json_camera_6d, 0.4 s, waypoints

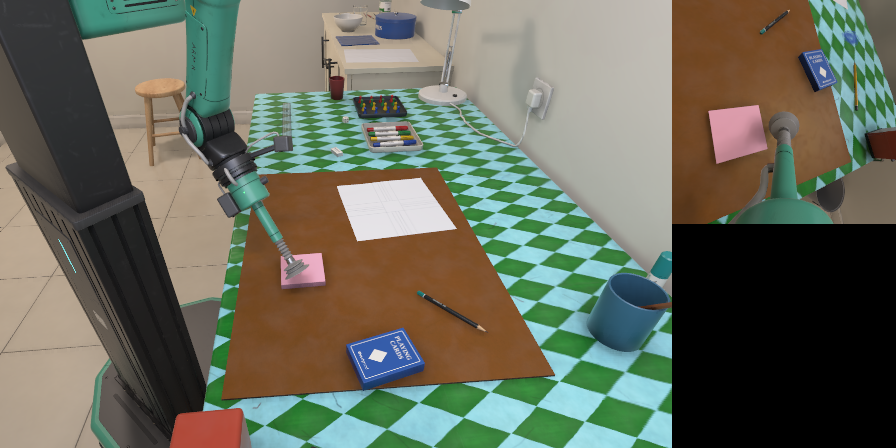R -62 78 664, 50 86 10, -5 15 -99, 40. Camera 514, 0 -80 -59
{"arm": {"position": [-0.062, 0.078, 0.664], "rotation": [0.863, -0.490, -0.121, -0.055, 0.147, -0.988], "gripper": 0.040}}

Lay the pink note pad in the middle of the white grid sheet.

{"arm": {"position": [-0.062, 0.073, 0.715], "rotation": [0.931, -0.366, -0.013, 0.113, 0.322, -0.940], "gripper": 0.040}}
